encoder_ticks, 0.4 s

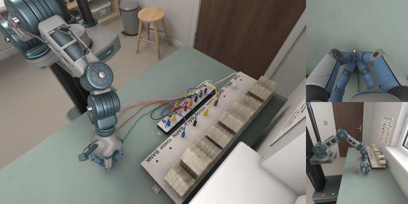R joints 81 -85 52 86 24 35 -161, 552 -247 765, 9 -33 -94, -86 46 -24, 2, tips 0 -10 157, 10 0 158, 0 11 158, -15 0 157. Torso joints 552. Camera 841 -270 1404, -43 41 -80, 74 68 -5
2965,1080,2640,3032,2326,2449,217,2,0,-10,157,10,0,158,0,11,158,-15,0,157,552

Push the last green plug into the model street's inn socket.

2965,1081,2634,3034,2327,2453,214,0,0,2,151,-8,0,146,0,-7,146,1,0,147,552
